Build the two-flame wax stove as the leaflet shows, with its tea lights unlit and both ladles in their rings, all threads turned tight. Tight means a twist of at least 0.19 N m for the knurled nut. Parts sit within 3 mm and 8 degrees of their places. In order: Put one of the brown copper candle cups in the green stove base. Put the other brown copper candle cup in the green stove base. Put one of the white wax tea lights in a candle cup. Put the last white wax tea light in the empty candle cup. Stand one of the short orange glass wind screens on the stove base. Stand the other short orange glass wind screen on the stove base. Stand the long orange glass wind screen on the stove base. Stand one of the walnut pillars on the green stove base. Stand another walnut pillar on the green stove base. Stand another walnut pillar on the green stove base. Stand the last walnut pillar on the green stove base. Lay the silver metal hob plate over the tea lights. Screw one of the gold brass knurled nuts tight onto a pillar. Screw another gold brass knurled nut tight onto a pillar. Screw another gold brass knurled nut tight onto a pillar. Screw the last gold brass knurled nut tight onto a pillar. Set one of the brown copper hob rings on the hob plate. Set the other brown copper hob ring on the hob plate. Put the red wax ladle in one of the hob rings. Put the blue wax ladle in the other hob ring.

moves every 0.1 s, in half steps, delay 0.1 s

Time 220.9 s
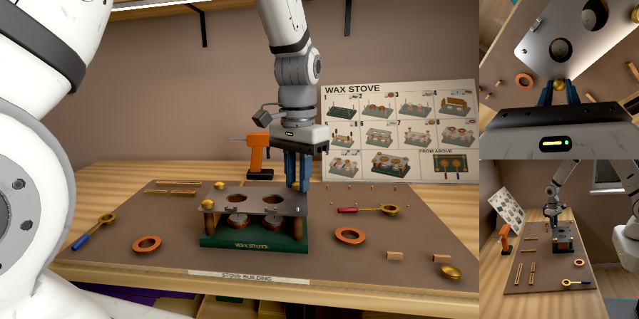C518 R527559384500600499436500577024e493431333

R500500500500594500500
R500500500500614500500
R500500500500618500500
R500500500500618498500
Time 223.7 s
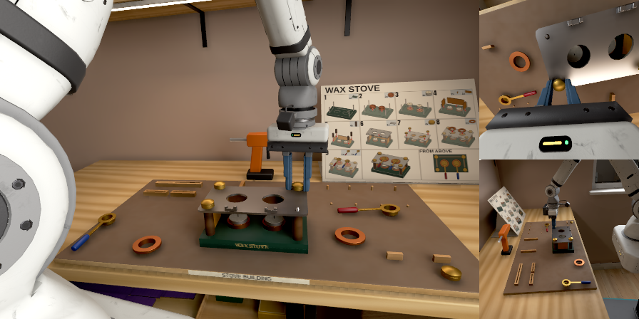C518 R527559384500600500407500536029e493431332

hold
hold
R500500500500452500500
R500500500500402500500
R500500500500384500500
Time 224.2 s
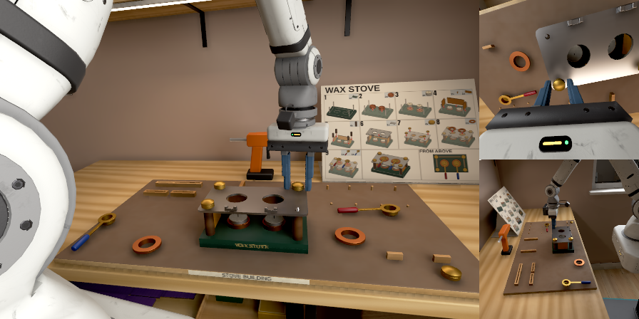C518 R527559384500600500403500523031e493431332

R498500500500382500500
R498500500500382500500
R500500500500382500500
R500500500500382500500
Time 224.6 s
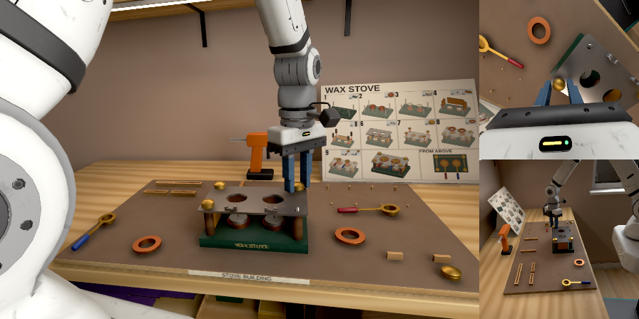C518 R527559384500600500421500439031e493431332

R500500498500382500500
R500500498500382500500
R500498500500384500500
R500498500500384500500
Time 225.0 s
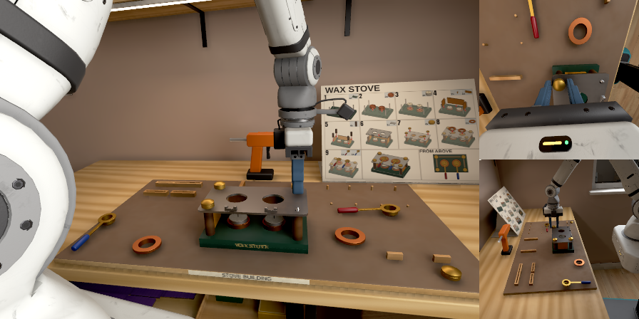C518 R527559384500600500509500400031e493431332

R500500500500382500500
R500500500498382500500
R500500500498382500500
R500500500500382500500
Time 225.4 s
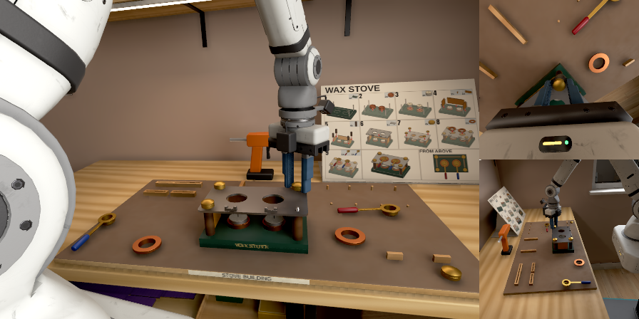C518 R527559384500600500576500435031e493431332

R500500500500382500500
R500500500500384500500
R500500500500384500500
R500500498500382500500
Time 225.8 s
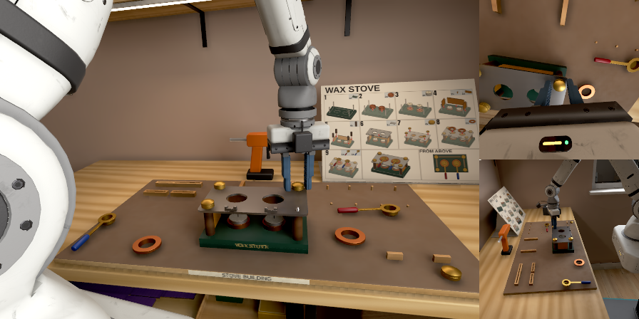C518 R527559384500600500596500528031e493431333

R500498498500382500500
R500498500500382500500
R500500500500382500500
R500500500500382500500
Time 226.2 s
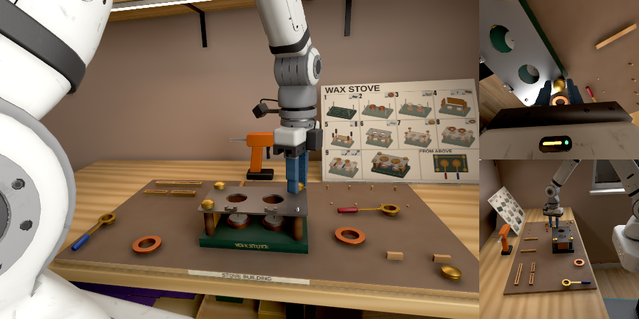C518 R527559384500600500549500587031e493431332

R500500500500382500500
R500500500500382500500
R500500500500392500469
R500498500500432500500
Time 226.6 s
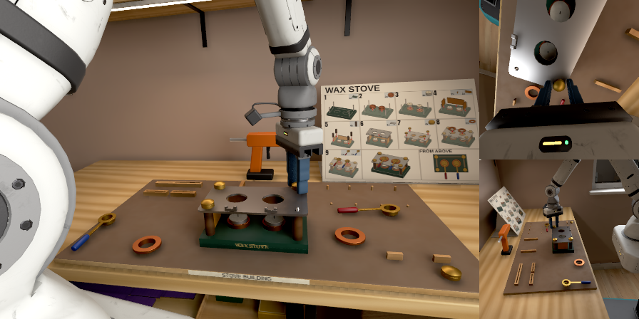C518 R527559384500600500453500588031e493431333

hold
R500500500500496500500
hold
hold
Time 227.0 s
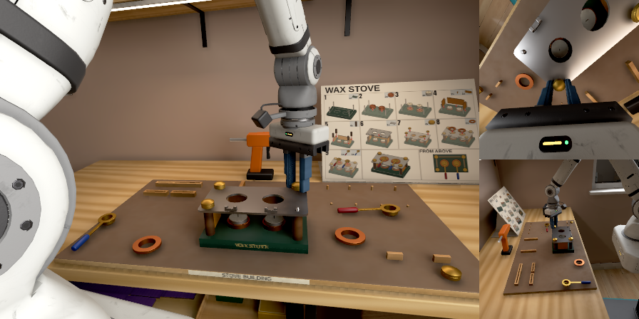C518 R527559384500600500436500577024e493431332

R500500500500510500500
R500500500500550500500
R500500500500594500500
R500500500500614500500
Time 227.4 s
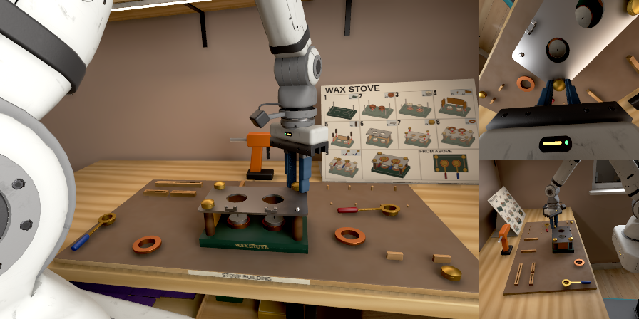C518 R527559384500600500458500591024e493431332

R500500500500616500500
R500500500500616500500
R500500500500618500500
R500500500500618500500
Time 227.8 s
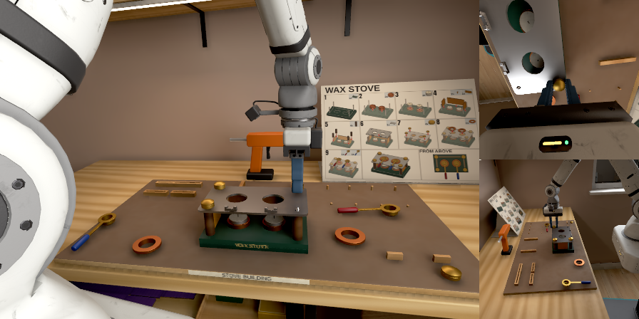C518 R527559384499600500533500594024e493431332

R500500500500618500500
R500500500500618500500
R500500500500618500500
R500500500500618500500
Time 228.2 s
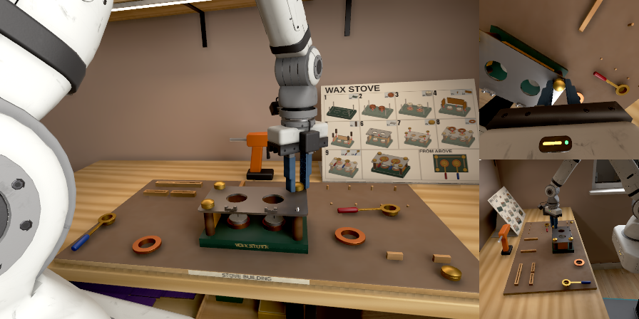C518 R527559384499600500597501523024e493431332

R500500500500618500500
R500500500500618500500
R500500500500618500500
R500500500500618500500
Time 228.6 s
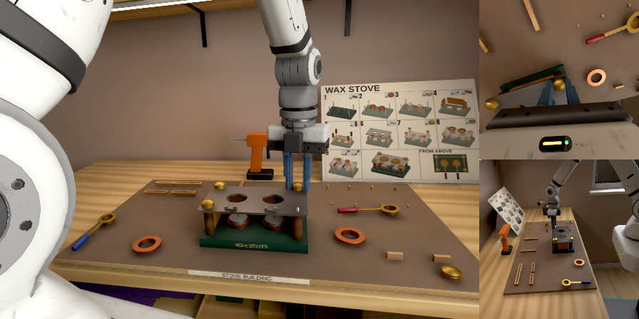C518 R527559384499600500586501448024e493431332

R500500500500616500500
R498500500500616500500
R498500500500618500500
R498500500498618500500
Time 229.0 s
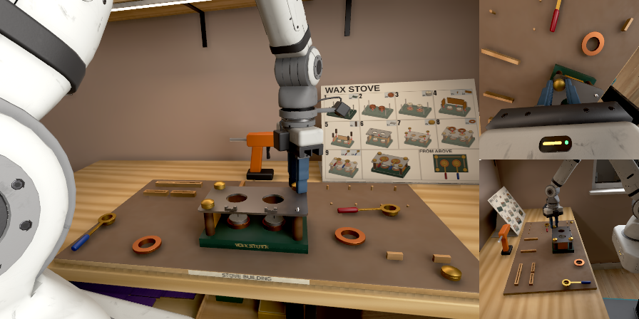C518 R527559384500600500514500401024e493431332

R498500500498618500500
R498500500500618500500
R498500500500618500500
R500500500500618500500
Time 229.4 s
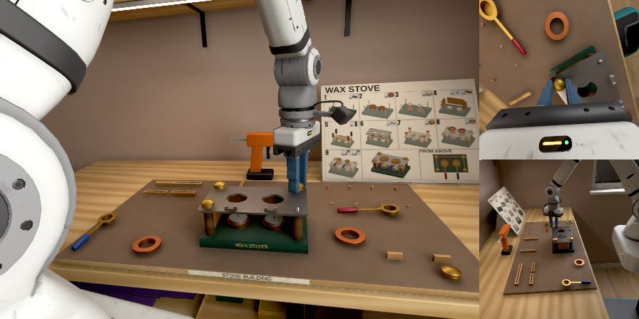C518 R527559384500600500424500435024e493431333

R500500500500618500500
R500500500500618500500
R500500500500610500510
R500500500500568500507
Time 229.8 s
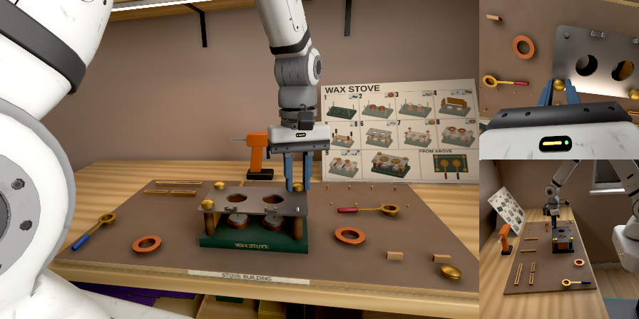C518 R527559384500600500401500517024e493431333

R500500500500524500500
hold
hold
hold
R500500500500454500500
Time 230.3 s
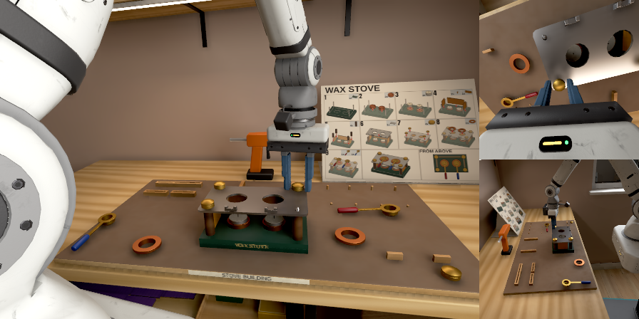C518 R527559384499600500407500536031e493431333

R500500500500408500500
R500500500500392500500
R500500500500390500500
R500498500500390500500
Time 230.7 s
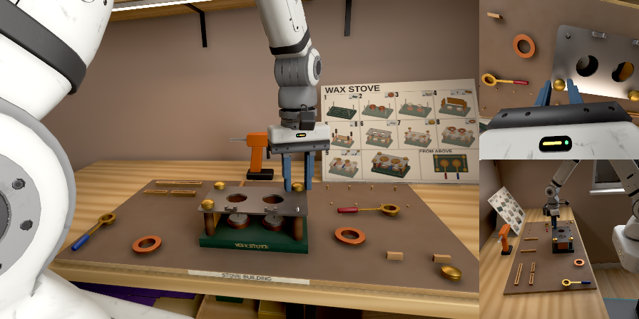C518 R527559384500600500401500483031e493431333

R500498500500392500500
R498500500500392500500
R500500500500390500500
R500500500500390500500
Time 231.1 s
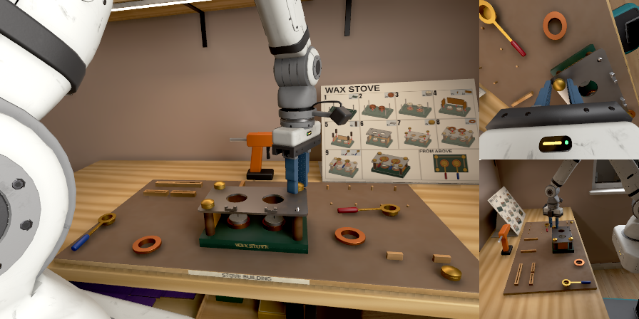C518 R527559384500600500455500411031e493431333

R500500500500390500500
R500500498500390500500
R500498498498392500500
R500498500498392500500
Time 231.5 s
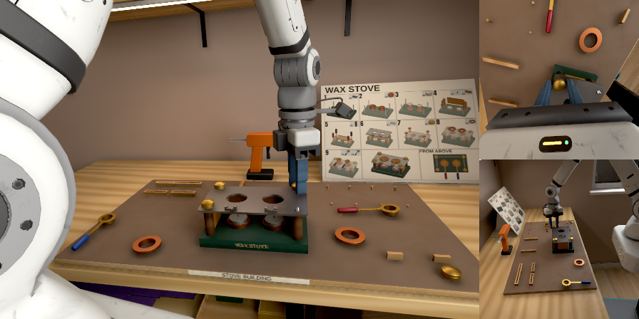C518 R527559384500600500535500406031e493431332

R500500500500390502500
R500500500500390502500
R500500500500390500500
R500500500500390500500
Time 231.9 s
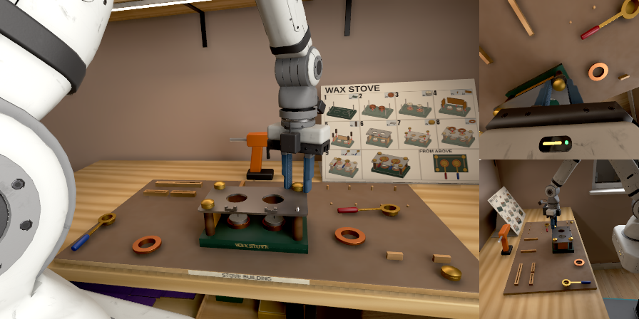C518 R527559384499600500588501453031e493431332

R500500500500398500469
R500500500500438500500
R500500500500478500500
hold
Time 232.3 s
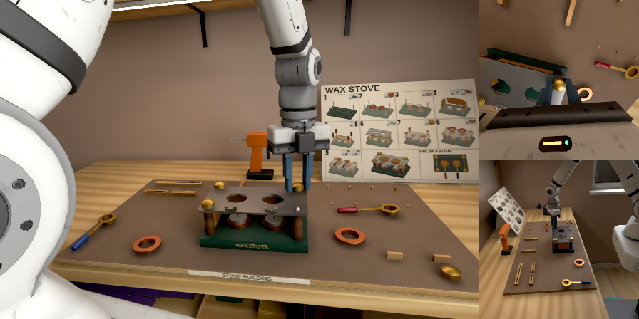C518 R527559384499600500598501519025e493431333

R500500500500508500500
R500500500500550500500
R500500500500594500500
R500500500500614498500
